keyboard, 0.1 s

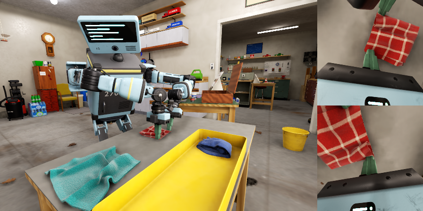R -10 288 712, -4 100 -6, 81 0 -59, 0. L 53 286 820, -21 88 -42, -90 0 44, 0. Base. Camera 302, 0 18 98, 100 2 0

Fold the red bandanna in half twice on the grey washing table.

L> a1 s1 i4 l2
